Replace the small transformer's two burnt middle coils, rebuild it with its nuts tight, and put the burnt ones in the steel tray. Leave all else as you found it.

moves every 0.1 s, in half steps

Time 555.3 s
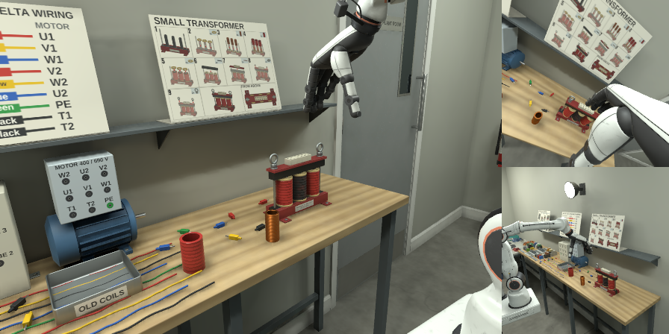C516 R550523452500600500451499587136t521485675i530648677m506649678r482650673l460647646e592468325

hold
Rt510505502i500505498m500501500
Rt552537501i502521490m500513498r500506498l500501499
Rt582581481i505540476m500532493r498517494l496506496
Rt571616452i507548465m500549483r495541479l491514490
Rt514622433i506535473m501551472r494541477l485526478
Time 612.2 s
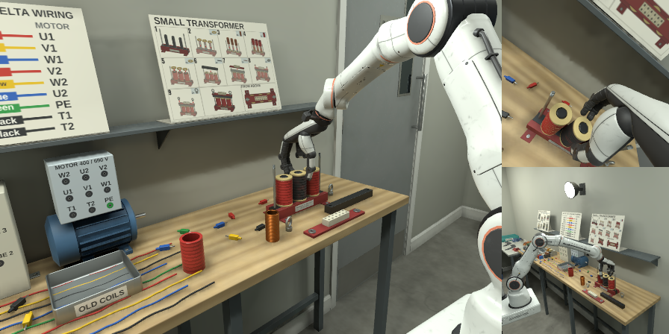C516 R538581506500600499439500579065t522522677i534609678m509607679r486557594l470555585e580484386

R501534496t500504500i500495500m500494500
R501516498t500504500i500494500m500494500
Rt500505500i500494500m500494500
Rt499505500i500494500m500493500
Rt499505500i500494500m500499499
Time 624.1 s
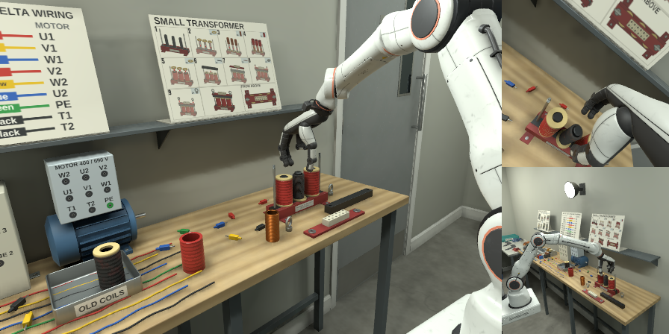C516 R538573506500600500439500579074t521518676i533614678m509615678r486557594l469555585e581483384

R501498498
hold
R501510498t500505501i501495501m500495500
R501534498
R501552496t500505500i500495500m500495500
R503552497t500504500i500494500m500495500
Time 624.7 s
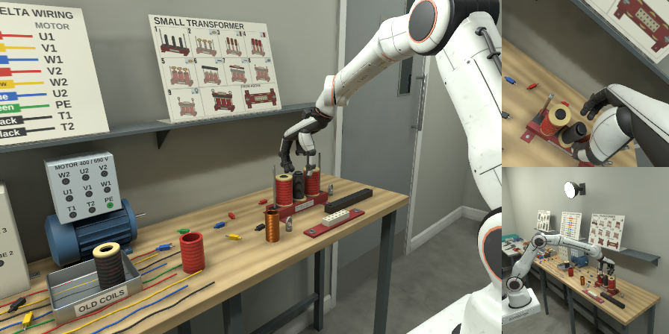C516 R538579506500600500439500579065t521523677i534609678m509610678r486557594l469555585e581484386

R503536497t500504500i500494500m500495500
R501514498t500504500i500495500m500495500
Rt500505500i500494500m500495500
Rt500505500i500494500m500495500
Rt500505500i500494500m500495500
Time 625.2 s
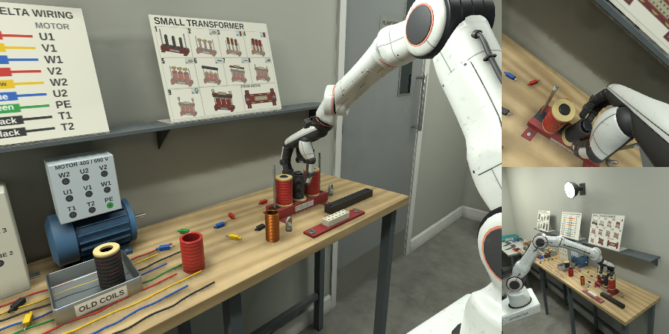C516 R538584506500600500439500579050t522530677i534600678m509602678r486557594l469555585e580485387

Rt500505500i500494500m500495500
Rt500505500i500494500m500495500
Rt500506500i500494500m500495500
Rt500506500i500494500m500495500
Rt500506500i500499500m500495500
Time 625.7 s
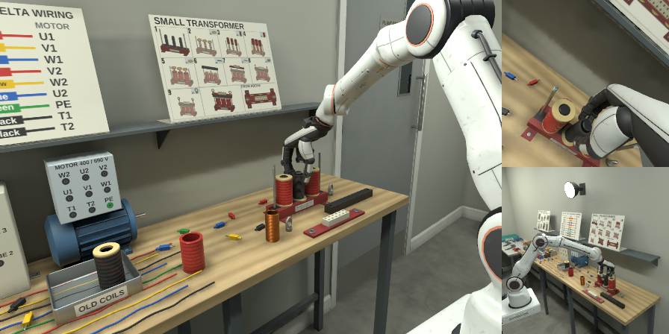C516 R538584506500600500439500579035t522537677i534592679m508594678r486557594l469555585e580485387

Rt500501499m500495500
R501500496t500503499i499496499m500499500
Rt500512497i499491498m500496498r500500498l501500498
Rt501520496i498488497m500493497r500500496l501501496
Rt502523494i498487496m500491496r500500496
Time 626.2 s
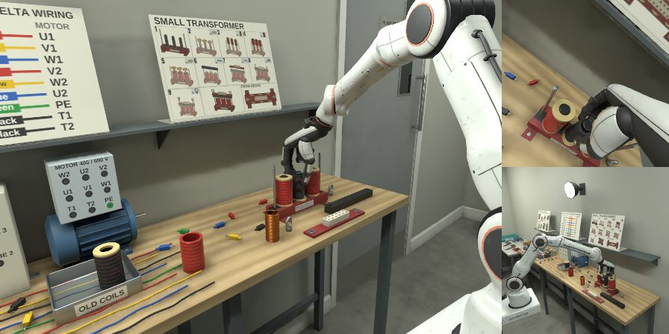C516 R538584506500600500439500579032t521538677i534592679m509592678r486557592l470556583e580485387

R501498498t502523494i498487496m500491496r500500496l501501496
Rr500500496l501501497
R501482498r500501496l501501497
R501456498t503522494r500501496l500501497
R501430498t503523493i498486496m500490496r500501496l500501497
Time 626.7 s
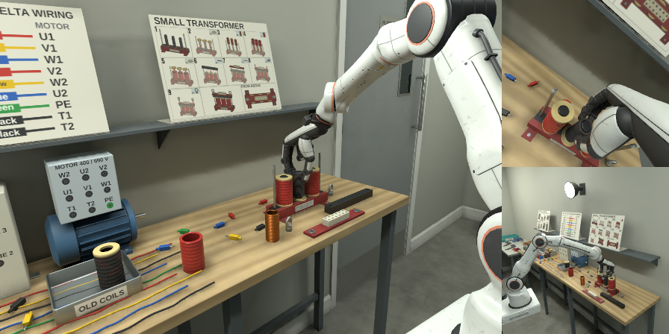C516 R538581506500600500439500579031t521539677i534591678m509591678r486558586l470558577e581484386

R501418498t504526493i498485496m500489496r500501496l500501497
R500412500r500501496l500501497
R501412498l500501497
R491422484t504526492r499502498
R475440457498496499500
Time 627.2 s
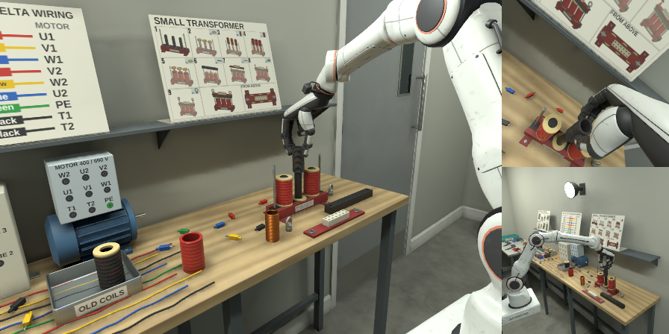C516 R537559504500600500439499579031t521539677i535591679m509591678r486559581l469559573e581481381

R459462430498494499500
R449482416500492500500
R446494408500490500500
R443498405498490499500
R443498405498492499500
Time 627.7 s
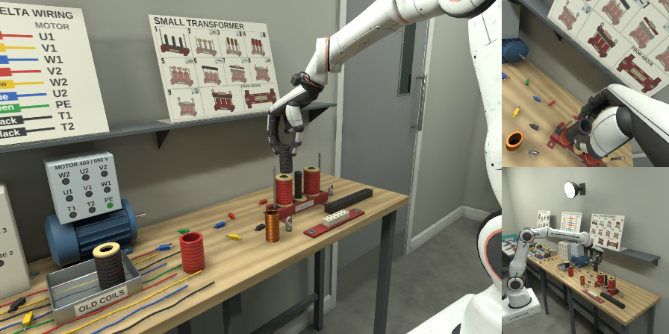C516 R524555482500600500433500574031t522540677i535592679m509591678r485560580l469559572e581473364

R442498407497492501500
R439498410497490501500
R433500414497490501500
R427500420498490499500i497484495r500501499
R420502427500490500500
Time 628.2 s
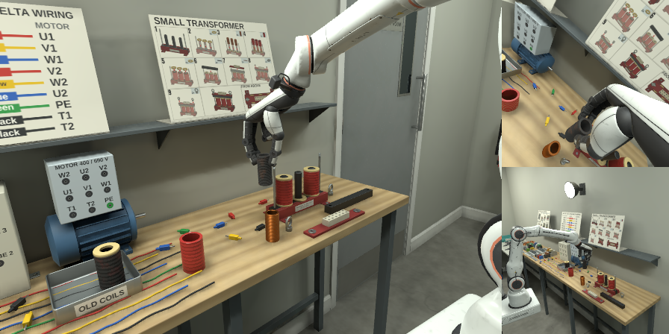C516 R506555458500600500427500568031t522540677i535592679m509591678r485560580l469559572e581469351

R418502432499490502500
R414504437497490501500
R410506444497490501500
R406508447499490502500
R408506448499492502500
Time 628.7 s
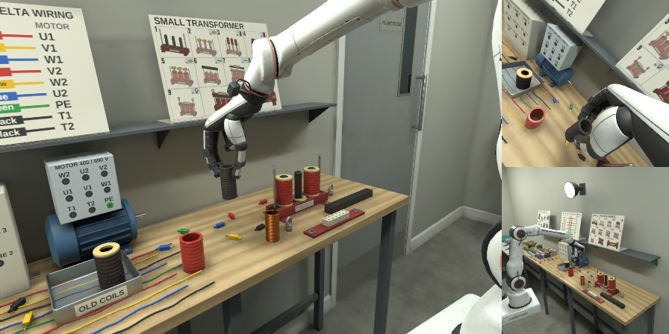C516 R482558442501600500421501561031t522540677i535592679m509591678r486561580l469559572e577470350

R408504448499492504500
R408504448499490504500
R408506448499490502500
R409506446499492502500
R411506447501492503500
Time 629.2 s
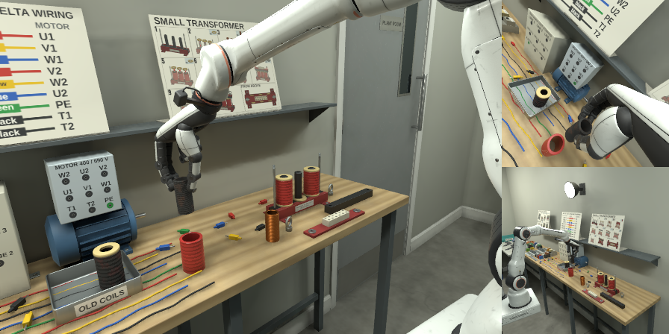C516 R456560427501600499416501555031t522540677i535592679m509591678r486561580l469559572e566473353

R408506448501490503500
R408506448499490504500t505526493
R408506448499492504500
R412504449501492503500
R410504449501490503500
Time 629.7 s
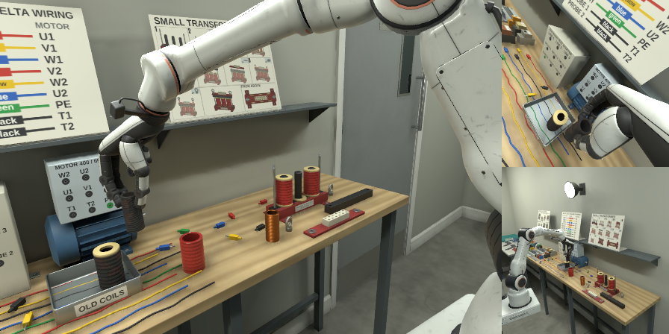C516 R430563412501600500412501547031t523539677i535592679m509591678r486561580l469559572e551479355

R408506450499490504500
R409510450499492504500
R411516451499492502500
R424530456501492503500
R445550470501494504500
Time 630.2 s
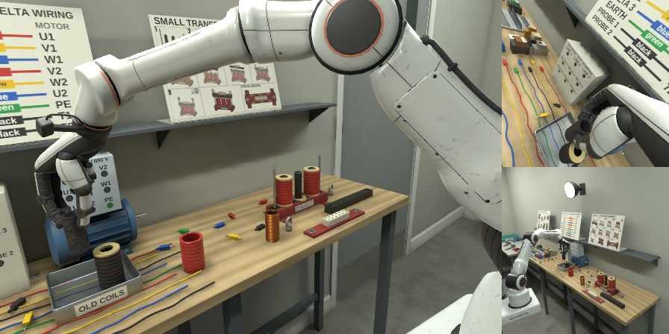C516 R405568398502600500408502540031t523539677i535592679m509591678r486561580l469559572e533491355

R469558480
R489548494
R500530500
R504508501499500502500
R504498501
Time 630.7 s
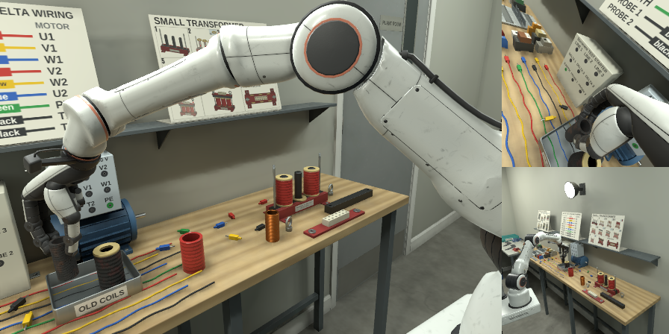C516 R400579396500600499408501538031t523539677i535592679m509591678r486561580l469559572e529495356

hold
Rt502526492
R504496499
R504500499
R504516501499500502500
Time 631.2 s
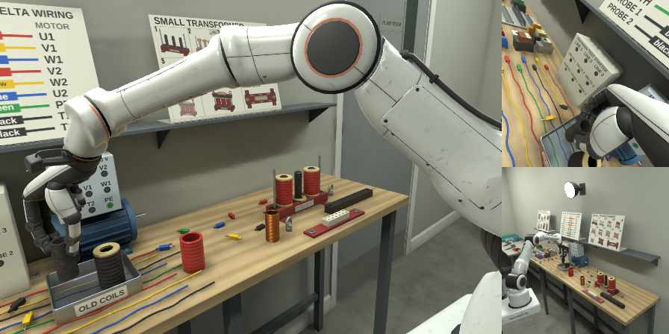C516 R400580396500600499408500538031t522539677i535592679m509591678r486561580l469559572e529495356

R504536501497500503500
R506546502
R504544499
R503534499
R503522499
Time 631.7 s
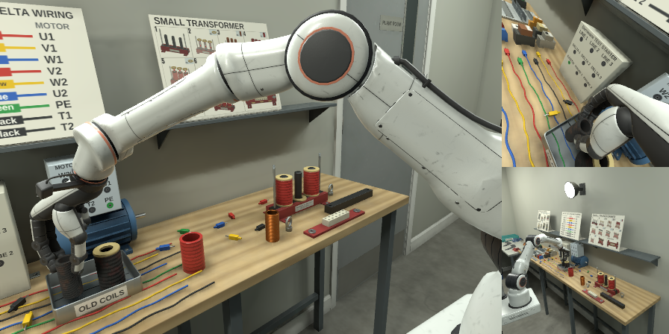C516 R400591396499600497408500538031t522539677i535592679m509591678r486561580l469559572e527497357

R504508499
hold
hold
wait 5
R504498501t501513497i498492498m500495498
R504500501t501500500i500499500m500499500
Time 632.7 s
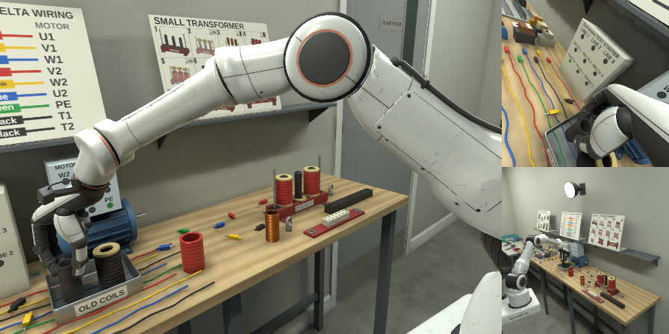C516 R401593396499600498408500538031t522539677i535592679m509591678r486561580l469559572e527498357

Rt500499500i500501500m500501500
R503492499t500499500i500502500m500502500
R503470499t500499500i500502500m500503500
R506446500t500498500i500503500m500503500
R524430509t499493499i500509499m500508500r500497504l501498504
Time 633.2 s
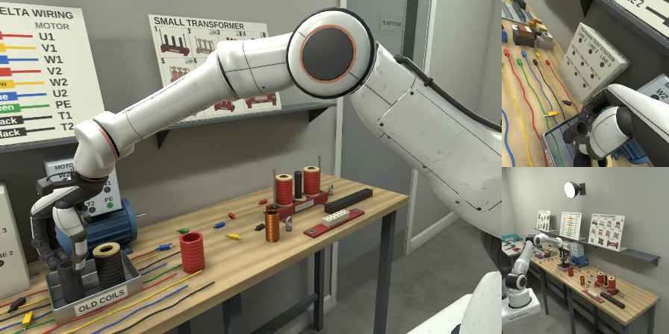C516 R401588397499600498408500538037t522536677i535595679m509594678r486561580l469559572e528496357

R548430521500502500500t499488499i499513499m500512500r500496505l500498504
R573454535500506500500i499512499m500512500r500498508l501497508
R591482543501506498500t500495500i499506500r500499505l500499505
R599498549499506497500l501500505
R601500549499506497500r500500503l501500502
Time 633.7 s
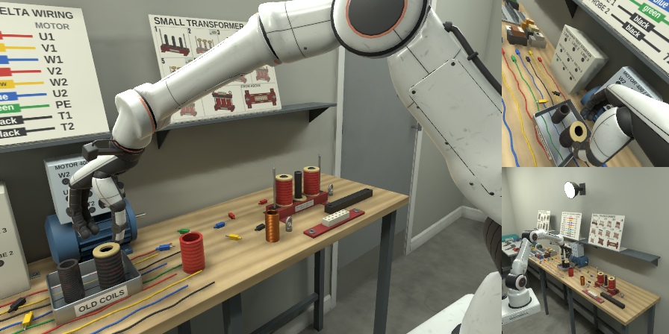C516 R420578407498600498409499542062t522525676i534608678m509608678r486557588l469556580e543484357

R600500547501506498500r500500503l501500502
R598500546501506498500r500500503l500500502
R599500549501506498500r500500503l500500502
R598500548499506497500r500500503
R601500549499508496500l501499501
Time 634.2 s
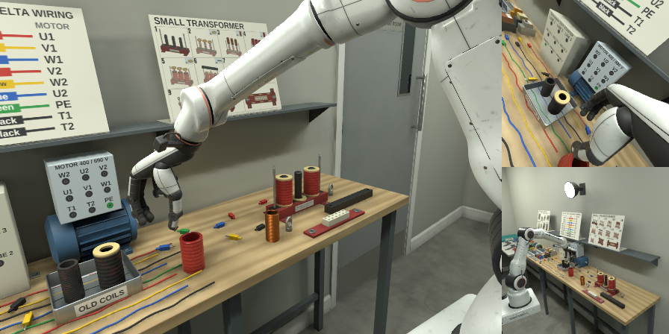C516 R447578420498600499412499548062t522525677i534608678m509608678r486557593l469556584e559476356

R599498549501508496500l501499501
R600500547501506498500
R598500546501506498500
R601500549501506498500
R599498549501506498500
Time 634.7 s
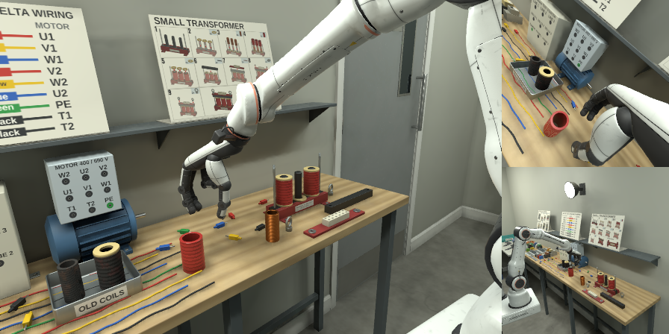C516 R473578434498600499415499553062t522525677i534608678m509608678r486557594l470555585e571472354

R599500549499506497500
R598500548499506496500
R601500549501506496500
R598500546501506498500
R593502544501506498500
